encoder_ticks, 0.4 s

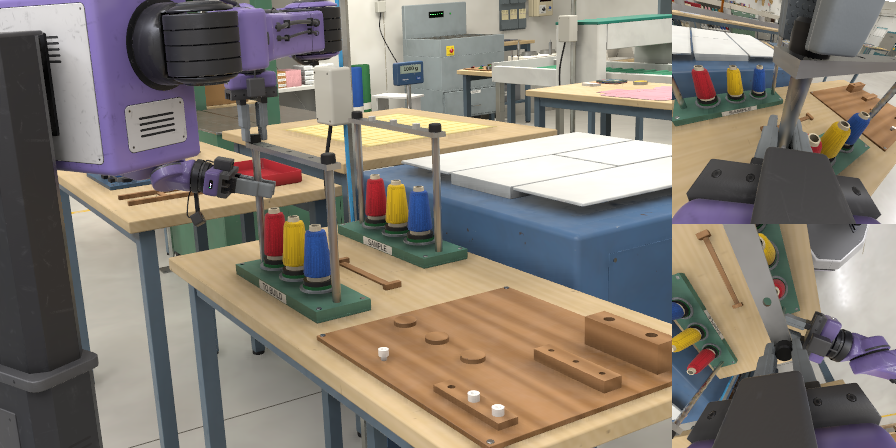R joints 90 -2 90 63 -54 -110 -138, 524 84 280, -1 0 -100, -85 52 1, 24. L joints 43 53 103 99 7 -15 -125, 533 68 168, 50 -84 -22, -86 -51 0, 20. Torso joints 840. Base. Camera -784 -1088 534, 77 58 -25, 59 -81 -6
3071,2026,3076,2767,1431,796,482,24,2534,2646,3215,3171,2129,1880,625,20,840,0,0,2048

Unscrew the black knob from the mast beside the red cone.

3073,2026,3074,2771,1426,800,489,38,2535,2647,3214,3171,2129,1879,626,0,840,0,0,2048
